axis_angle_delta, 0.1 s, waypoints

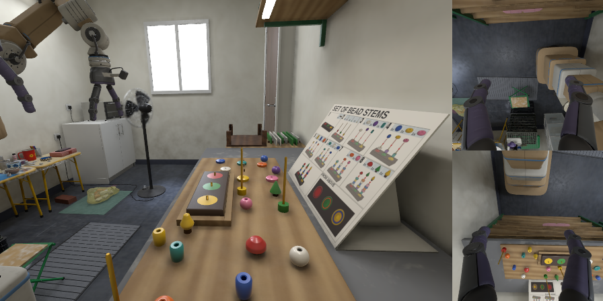R 281 19 289, 0 0 -100, 0 100 0, 126, tips 0 -74 146, 0 74 147. L 264 371 249, 0 0 -100, 0 -100 0, 126, tips 0 75 146, 0 -74 147. Base. Camera 716 -312 300, -8 96 -25, 100 8 -2

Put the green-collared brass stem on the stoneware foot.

right position: 0.1 0.0 0.0; rotation: -0.82 0.53 -0.20 0.1
left position: 0.1 0.0 -0.1; rotation: -0.70 0.67 0.25 0.1
base: 0.7 0.8 0.1
